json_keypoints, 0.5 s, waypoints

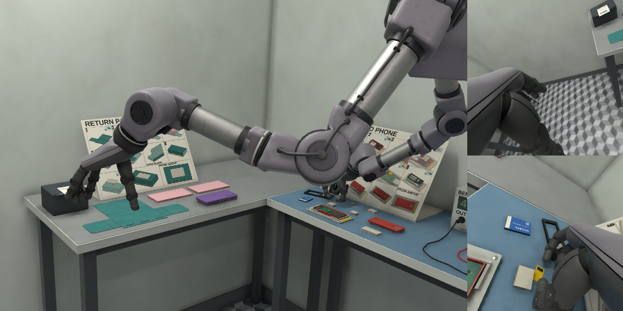R 279 -517 9, 5 7 -100, 73 -69 -1, 15, tips 16 26 108, 23 67 110, 5 44 74, -11 40 66, -27 38 59. L 592 425 266, 0 0 -100, -100 0 0, 96, tips 15 12 123, 26 -105 124, 5 -106 125, -16 -106 122, -40 -102 103. Base. Camera 45 1195 607, 34 -91 -25, -93 -36 4
{"right": {"points": [272.9, -525.2, 129.0, 266.6, -505.3, 9.5, 292.0, -529.3, 9.3], "thumb": [15.7, 25.5, 108.3], "index": [22.7, 67.3, 109.9], "middle": [5.0, 43.6, 73.9], "ring": [-11.3, 40.3, 65.7], "little": [-27.0, 37.6, 59.2]}, "left": {"points": [592.1, 424.5, 385.8, 534.2, 424.5, 265.7, 650.2, 424.6, 265.8], "thumb": [15.0, 12.0, 123.1], "index": [25.9, -105.4, 124.4], "middle": [5.0, -106.2, 125.3], "ring": [-16.1, -106.3, 121.7], "little": [-39.7, -102.0, 103.2]}, "base": [0.0, 0.0, 0.000]}

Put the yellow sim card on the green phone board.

{"right": {"points": [272.4, -523.6, 116.3, 266.7, -504.6, -3.4, 292.1, -528.5, -3.3], "thumb": [15.8, 25.6, 108.3], "index": [22.6, 67.4, 109.8], "middle": [5.0, 43.6, 74.0], "ring": [-11.5, 40.1, 65.2], "little": [-27.4, 37.6, 58.6]}, "left": {"points": [592.2, 424.8, 386.1, 534.2, 424.8, 266.0, 650.2, 424.9, 266.1], "thumb": [15.0, 11.9, 123.1]}, "base": [-0.3, -0.1, 0.000]}
